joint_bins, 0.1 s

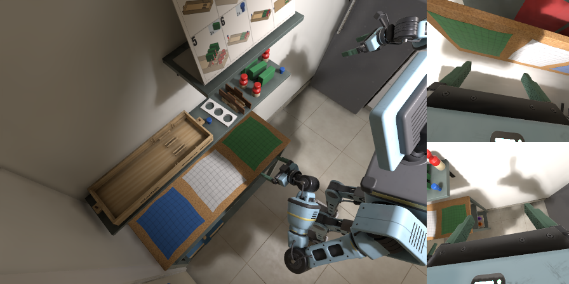R joints 46 120 12 119 -78 70 46, 451 -426 1179, 63 -13 -77, -20 -98 1, 110. L joints 59 39 -51 135 6 -81 54, 502 139 857, 80 -17 -57, 21 98 -1, 110. Torso joints 369. Base. Camera 477 614 1978, 27 -35 -90, -84 -54 -4

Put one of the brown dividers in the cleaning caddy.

129 128 127 128 128 128 130 255 128 128 128 128 128 128 128 255 128 128 128 128
